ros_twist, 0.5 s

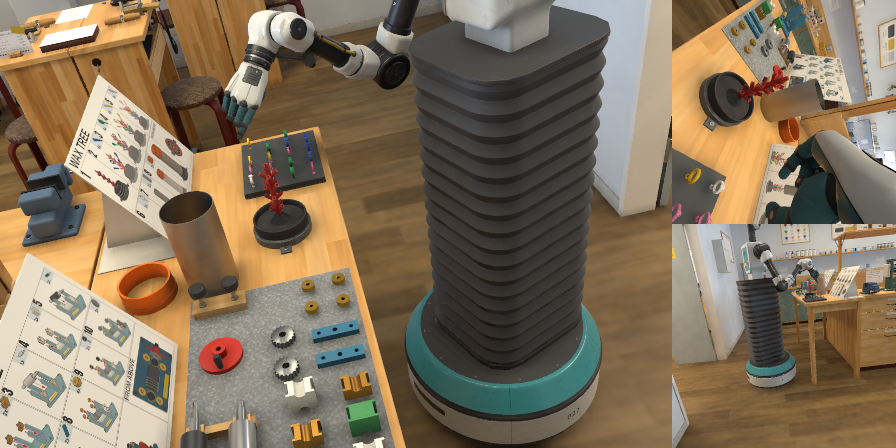R 508 -249 1014, 41 -25 -87, 60 80 6, 16, tips 15 24 124, 16 68 125, 6 44 74, -10 40 66, -22 39 60. Base. Camera 897 952 1657, -34 -72 -60, -83 53 -16

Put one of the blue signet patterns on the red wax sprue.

twist: {linear: {x: -0.182, y: -0.115, z: -0.105}, angular: {x: -0.31, y: -0.40, z: 0.27}}
gripper: {position: 0.014}
thumb: {thumb_x: -0.001, thumb_y: -0.002, thumb_z: 0.002}
index: {index_x: -0.002, index_y: 0.018, index_z: 0.003}
middle: {middle_x: 0.001, middle_y: 0.000, middle_z: 0.003}
ring: {ring_x: 0.000, ring_y: 0.000, ring_z: 0.003}
little: {little_x: 0.000, little_y: 0.000, little_z: 0.000}
cmd_vel: {linear: {x: 0.000, y: 0.000}, angular: {z: 0.000}}
